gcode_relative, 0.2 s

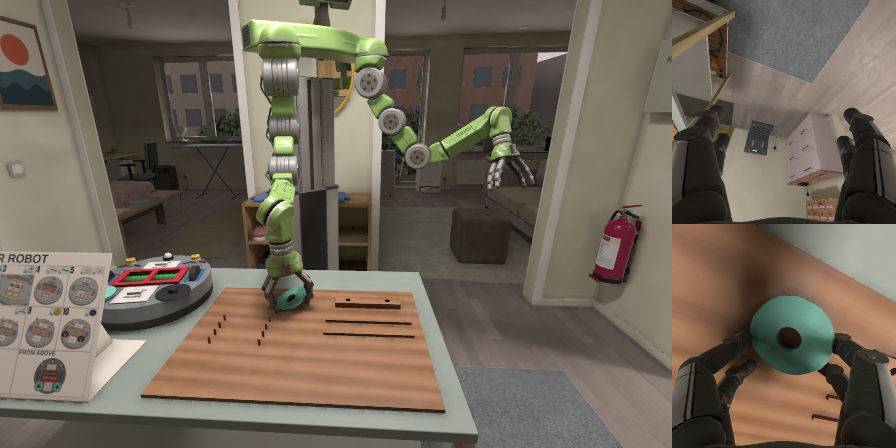R 411 -373 29, 2 8 -100, 27 96 8, 67, tips 19 -42 147, 18 42 147, -18 42 147, -18 -42 146. L 550 454 264, 41 -14 -90, 32 95 0, 126, tips 18 74 147, 18 -74 147, -18 -74 147, -18 74 147. Base. Camera 1123 -725 506, -77 55 -31, 59 81 -1

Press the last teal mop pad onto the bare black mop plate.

T1 G91 G1 X12.2 Y3.3 Z-0.4 A0.0 B0.1 C-4.6 S67.4
